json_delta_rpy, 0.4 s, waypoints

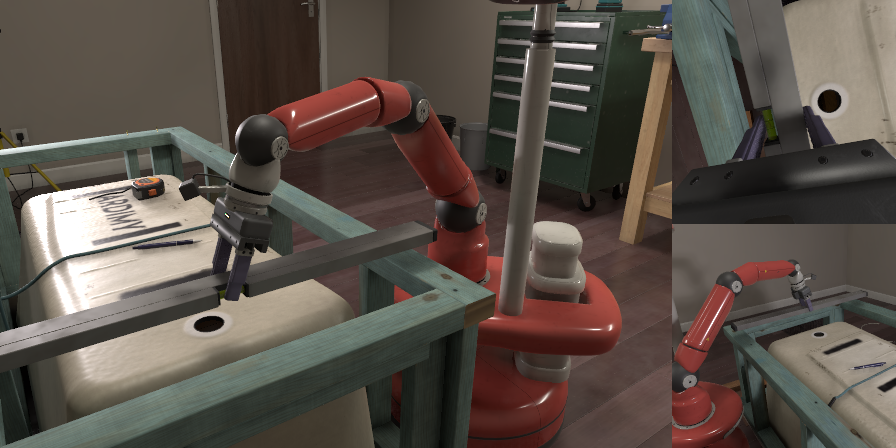R 411 583 640, 25 24 -94, 70 -71 0, 52. Camera 83 1270 1036, 20 -90 -38, -98 -21 -1

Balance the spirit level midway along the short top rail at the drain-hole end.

{"arm": {"position": {"x": -76.9, "y": 71.2, "z": -8.5}, "rotation": {"roll": 0.2, "pitch": -0.1, "yaw": 0.5}, "grip": 0.38}}
